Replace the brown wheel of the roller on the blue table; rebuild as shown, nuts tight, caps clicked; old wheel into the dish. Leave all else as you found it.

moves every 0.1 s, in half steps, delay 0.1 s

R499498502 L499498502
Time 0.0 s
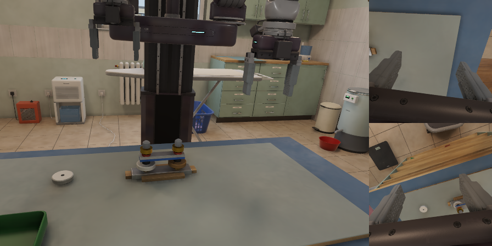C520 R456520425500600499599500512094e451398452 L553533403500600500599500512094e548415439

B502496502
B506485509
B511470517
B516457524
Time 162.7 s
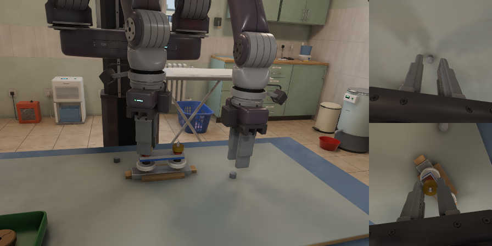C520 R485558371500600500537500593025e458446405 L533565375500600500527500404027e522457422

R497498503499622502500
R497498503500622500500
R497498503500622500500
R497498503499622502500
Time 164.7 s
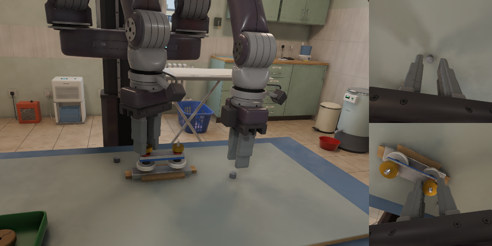C520 R485558371500600500448500415035e458447405 L533566374500600500527500404027e522458421

R499498502501378498500 L487538499
R497498501501378498500 L494530499
R497498501500378500500 L497518501
R497498501500376500500
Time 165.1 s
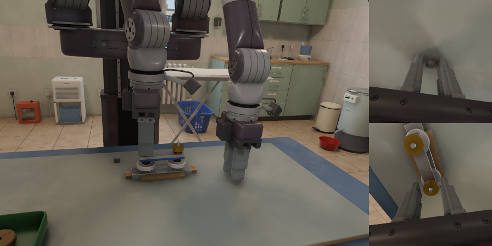C520 R484558371500600500533500406035e458446405 L532573374500600500527500404027e521463419

R499498502503376499500
R499498502503376499500
R499498502500376500500
R497498501500376500500
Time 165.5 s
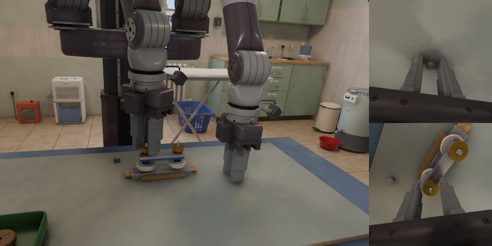C520 R485558371500600500594500467033e458446405 L532573374500600500527500404027e521463419

R497498501501378498500
R497498501501376498500
R498500504500376500500
R499500502500376500500
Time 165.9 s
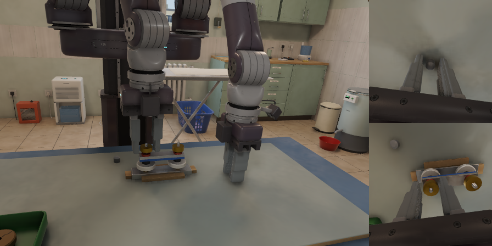C520 R484558371500600500585500553033e458446405 L532573374500600500527500404027e521463419

R499498502500376500500
R497498501500376500500
R499498502500376500500
R499498502500376500500
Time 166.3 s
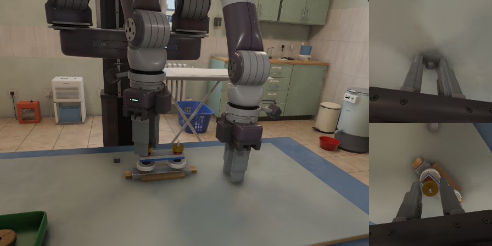C520 R485559371500600500512500599033e458446405 L532573374500600500527500404027e521463419

R499498502501376498500
R497498501503376499500
R497498501500376500500
R497498501500376500500
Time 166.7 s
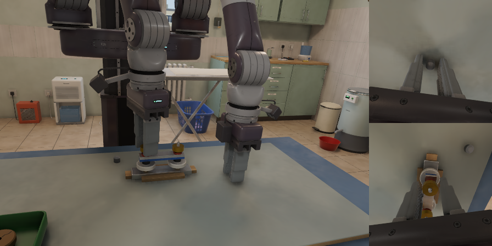C520 R485558371500600500430500572033e458447405 L532573374500600500527500404027e521463419

R499498502500376500500
R499498502501384498500
R499498502501426498500
hold
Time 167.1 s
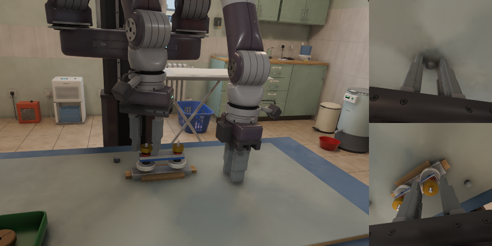C520 R485558371500600500400500503033e458447405 L532573374500600500527500404027e521463419

R497498501
hold
R497498503500508500489 L499498502501500498473
R498498504500550500500
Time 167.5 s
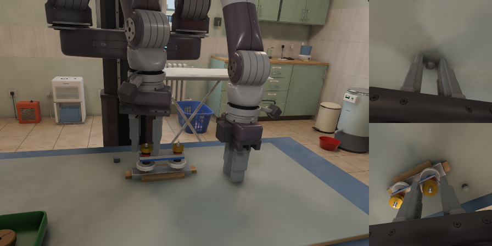C520 R485558371500600500400500504024e458447405 L532573374500600500527500404014e521463419

R499500502499596502500
R497500501497620501500
R497500501497622501497
R497498501500624500500
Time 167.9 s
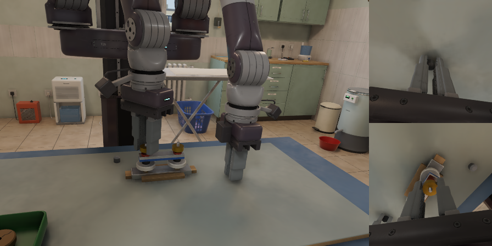C520 R485558371500600500431500572024e458446405 L532573374500600500527500404014e521464419

R497498501500624500500 L497494501
R497498501499624502500 L496478505
R497498503499624502500 L495458511
R497498503500622500500 L493438527
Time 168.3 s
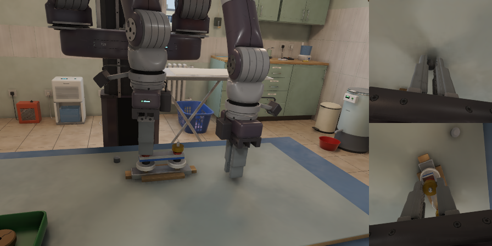C520 R485558371500600500513500599024e458446405 L531569375501600500527500404014e521460421

R497498503500624500500 L489426545
R497498503499624502500 L484428563
R497500503499624502500 L481438570502498501500
R497500503500624500500 L484454558
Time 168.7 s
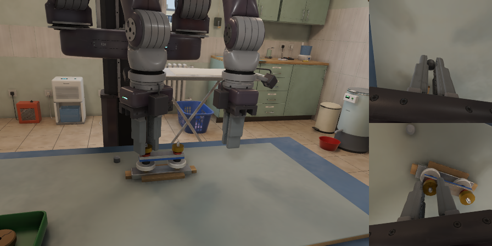C520 R485558371500600500585500552024e458447405 L529555386501600499528499404014e518444430

R497500503500624500500 L488470543502500501500
R498500504499624502500 L495484522
R498500504499624502500 L498494510
R498500504500624500500
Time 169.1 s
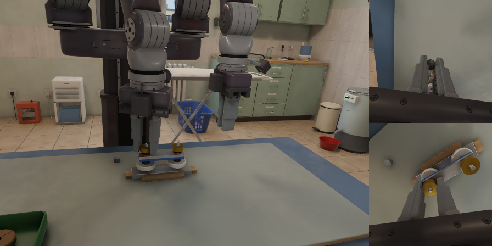C520 R484559371500600500594500466024e458447405 L528551391500600500528500404014e518439434

R498500504500624500500
R498500504500624500500
R499500502500624500500
R499498502499624502500
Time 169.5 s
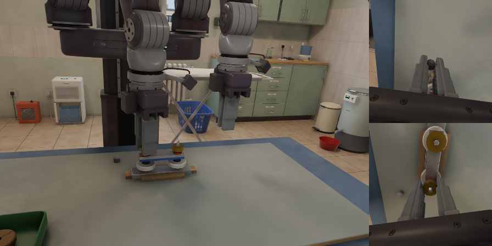C520 R484559371500600500532500405024e458447405 L528551391500600500528500404014e518439434

R499498502499624502500
R499498502497624501500
R499498502498616499500
R499498502500574500500
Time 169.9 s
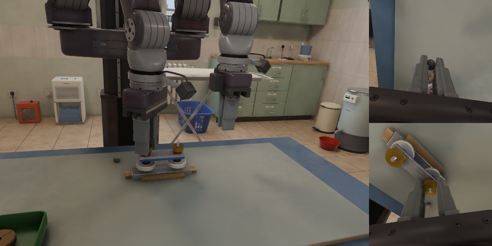C520 R484559371500600500448500415024e458447405 L528551391500600500528500404014e518439434

R499498502500528500500
hold
hold
R499498502500450500509
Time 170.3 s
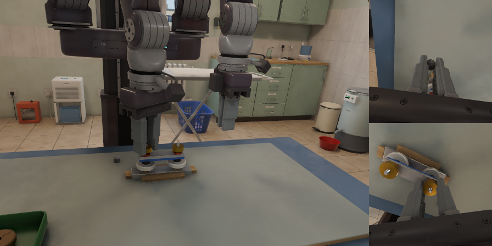C520 R484559371500600500437500422024e458447405 L528551391500600500528500404014e518439434

R499498502500400500500
R499498502500378500500
R497500501501378498500
R497500501501376498500
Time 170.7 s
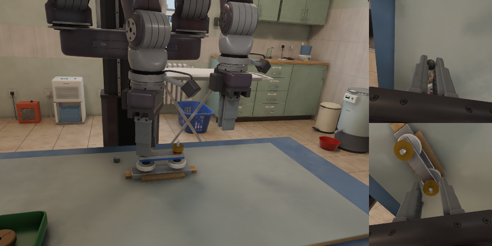C520 R485559371500600500510500401033e458447405 L528551391500600500528500404014e518439434

R497498501501376498500
R499498502500376500500
R499498502500376500500
R499498502500376500500
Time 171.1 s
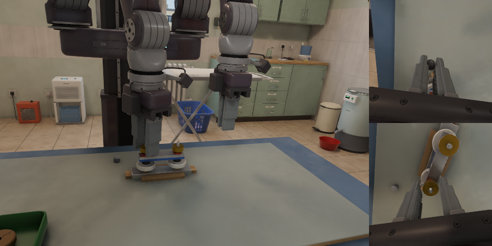C520 R485559371500600500585500447033e458447405 L528551391500600500528500404014e518439434

R497498501503378499500
R497498501503376499500
R497498501500376500500
R498498504500376500500
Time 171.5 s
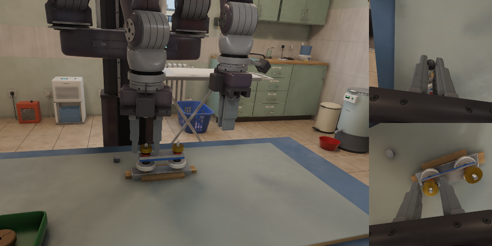C520 R484559370500600500595500532033e458447405 L528551391500600500528500404014e518439434

R498498504500376500500
R499498502501376498500
R497498501501376498500
R497500501500378500500
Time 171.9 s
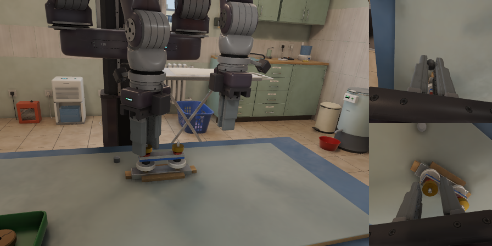C520 R484559371500600500534500594033e458447405 L528551391500600500528500404014e518439434

R499500502500376500500
R499498502500374500500
R499496502500376500500
R499498502500376500500
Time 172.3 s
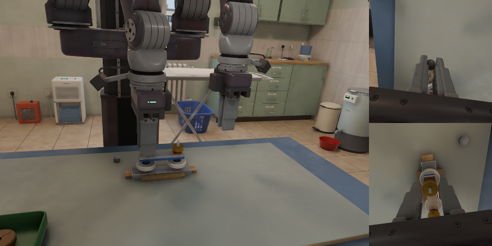C520 R484559371500600500447500585033e458447405 L528551391500600500528500404014e518439434

R497498501500378500500
R497498501501378498500
R497498501501384498500
R499500502500426500500
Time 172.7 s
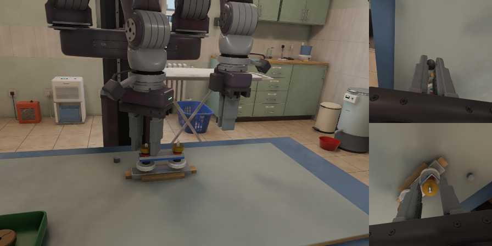C520 R484559371500600500401500514033e458447405 L528551391500600500528500404014e518439434

R499498502500472500500
hold
hold
R497500501500550500488
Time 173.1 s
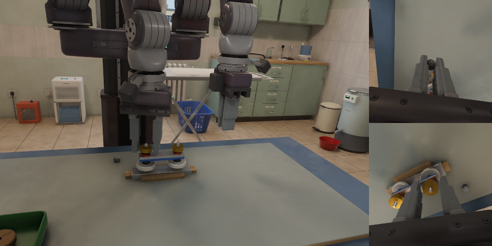C520 R485559371500600500400500502033e458447405 L528551391500600500528500404014e518439434

R497500501500600500500
R499498502499622502500
R499498502499624502500
R498498504497624501500 L497498501
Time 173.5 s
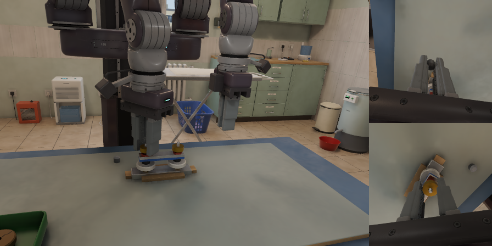C520 R485559371500600500431499572025e458447405 L528552391500600500528500404014e518439434

R498498504498624499500
R497498501500624500500
R497498501502624501500
R497498501499624502500
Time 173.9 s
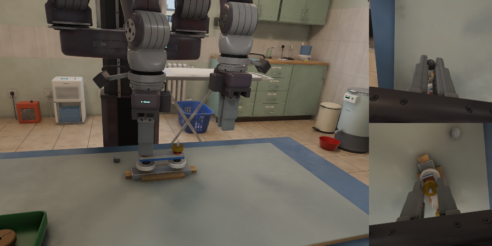C520 R485559371500600501513499599025e458447405 L528552391500600500528500404014e518439434

R497498501499624502500
R499498502498624499500
R499498502498624499500
R499498502499624502500
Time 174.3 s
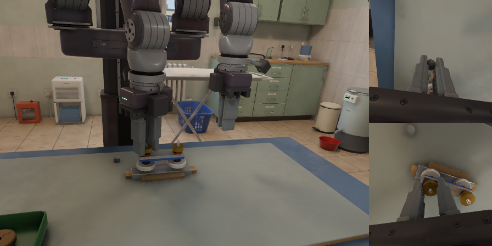C520 R485559371500600500586500552025e458447405 L528551391500600500528500404014e518439434

R497498501499624502500
R499498502499624502500
R499498502498624499500
R497498501498624499500
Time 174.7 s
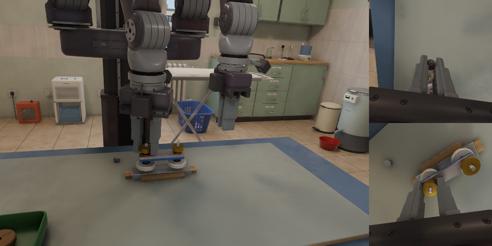C520 R485559371500600500594500465025e458447405 L528552391500600500528500404014e518439434

R497498501500622500500
R497498501499624502500
R499498502499624502500
R498498504497624501500
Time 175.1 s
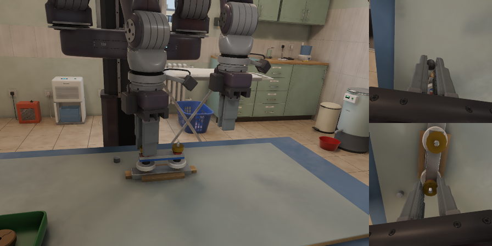C520 R485559371500600500532500405025e458447405 L528552391500600500528500404014e518439434

R499498502498624499500
R497498501500624500500
R497498501500616500500
R497498501499574502500
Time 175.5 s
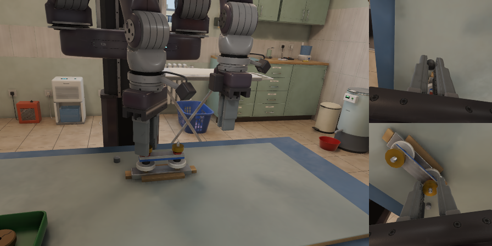C520 R485559371501600500447501415025e458447405 L528552391500600500528500404014e518439434

R497498501499528502500
hold
hold
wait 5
R497498501498450499510
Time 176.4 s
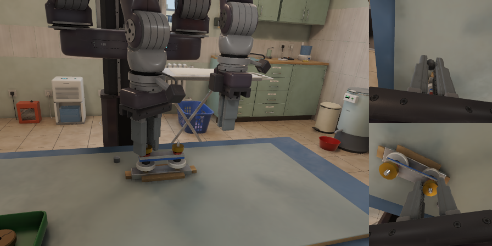C520 R485559371500600500437500422025e458447405 L528552391500600500528500404014e518439434

R497498501500402500507
R497498501500378500500
R497500501501376498500
R497500503501376498500
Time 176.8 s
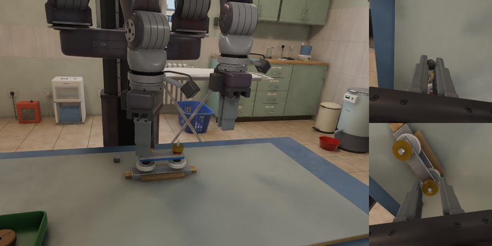C520 R484559370500600500511500401032e458447405 L528552391500600500528500404014e518439434

R499498502500376500500
R499496502500376500500
R499498502501376498500
R497498501501376498500
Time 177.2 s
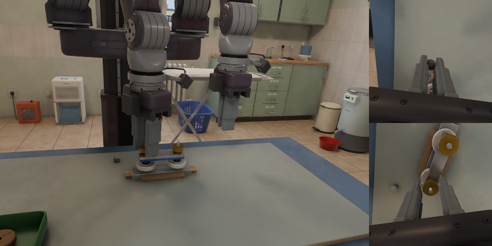C520 R484559371500600500584500446032e458447405 L528552391500600500528500404014e518439434

R497498501500376500500
R497498501500376500500
R499500502502376501500
R499498502502378501500
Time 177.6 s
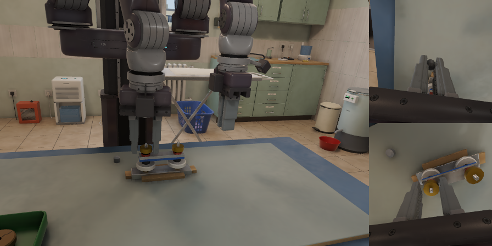C520 R484559370500600500595500532032e458447405 L528551391500600500528500404014e518439434

R499498502501376498500
R497498501501376498500
R497498503500376500500
R499498502500378500500
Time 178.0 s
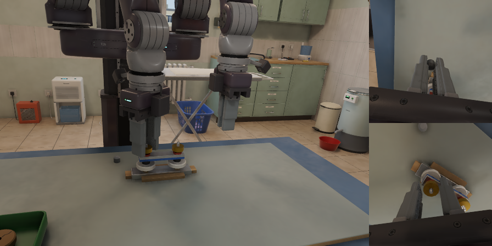C520 R484559370500600500534500594032e458447405 L528552391500600500528500404014e518439434

R499498502500378500500
R497498501500378500500
R497498501501376498500
R499500502501376498500
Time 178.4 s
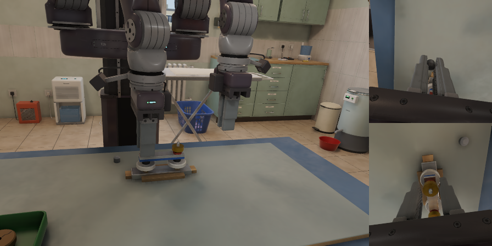C520 R484559370500600500448500585032e458447405 L528552391500600500528500404014e518439434

R499500502500376500500
R499498502500378500500
R497498501500384500500
R497498501500426500500
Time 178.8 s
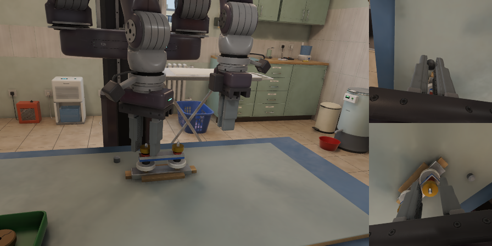C520 R484559370500600500401500515032e458447405 L528552391500600500528500404014e518439434

hold
R499498502501496498500
hold
hold
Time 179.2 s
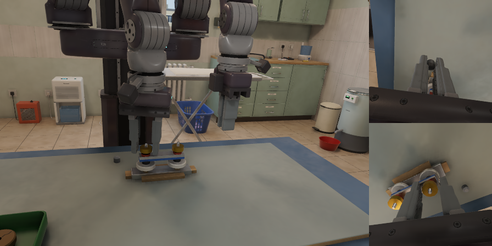C520 R484559370500600500400500502032e458447405 L528552391500600500528500404014e518439434

R499498502500550500489
R499498502499600502500
R497498503499622502500
R497498503497624501500
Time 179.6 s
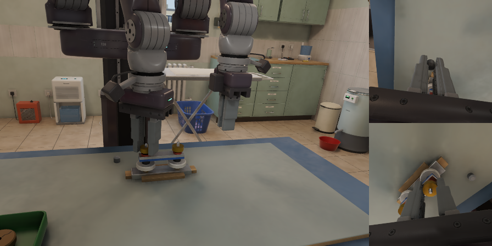C520 R484559370500600500417500555024e458447405 L528552391500600500528500404014e518439434

R497498501499624502500
R497498501499624502500
R497498501500622500500
R497498501500624500500
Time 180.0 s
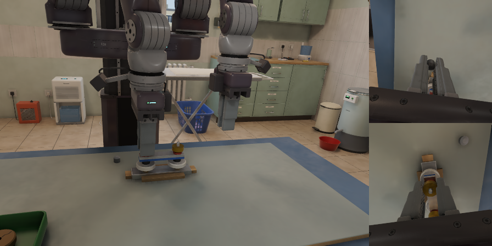C520 R484559371500600500490500600024e458447405 L528551391500600500528500404014e518439434

R497498501499626502500
R497498501499626502500
R497498501499624502500
R497498501500624500500
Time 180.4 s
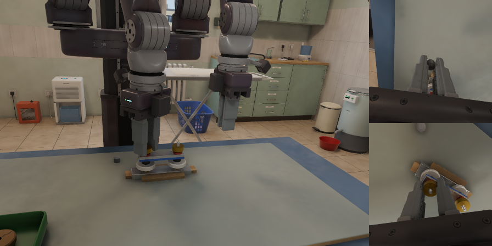C520 R484559371500600501572500569024e458447405 L528552391500600500528500404014e518439434

R497498501497624501500
R497498501497622501500
R497498501500622500500
R497498501500624500500
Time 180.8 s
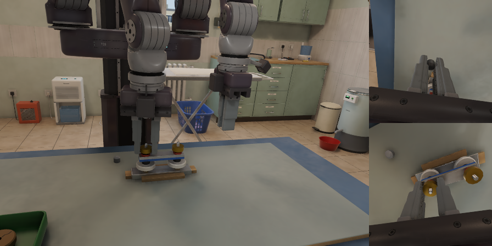C520 R485559371500600501599500487024e458447405 L528552391500600500528500404014e518439434

R497498501499624502500
R497498501497624501500
R497498501497624501500
R496498500500624500500
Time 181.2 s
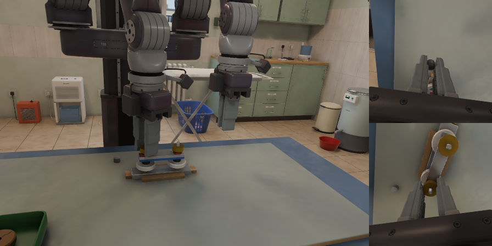C520 R485559371500600500552500414024e458447405 L528552391500600500528500404014e518439434

R496498500500624500500
R497498501499624502500
R497498501499624502500
R497498501497614501500
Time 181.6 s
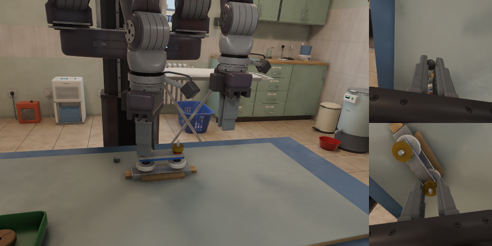C520 R485559371500600500466501406024e458447405 L528552391500600500528500404014e518439434

R497498503497574501500
R497498503500530500500
hold
hold
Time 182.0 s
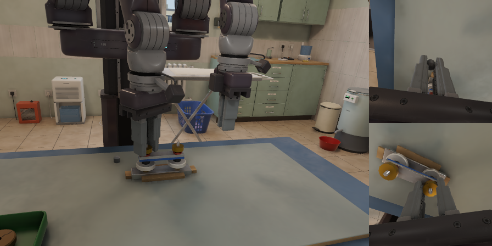C520 R485559370501600500436500423024e458447405 L528552391500600500528500404014e518439434

R497498503500448500509
R497498503500398500500
R497498501500376500500
R498498499500376500500
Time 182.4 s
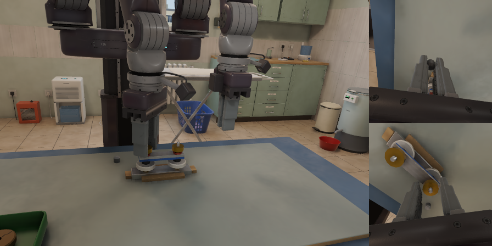C520 R484559371500600500488500401033e458447405 L528551391500600500528500404014e518439434

R499498502501376498500
R499498502501376498500
R499498502501376498500
R497498501500376500500
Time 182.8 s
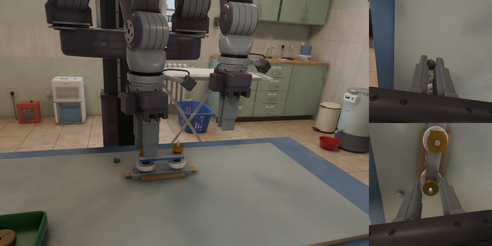C520 R484559371501600500570500429033e458447405 L528552391500600500528500404014e518439434

R497498501500376500500
R499498502500376500500
R499498502502378501500
R499498502502376501500
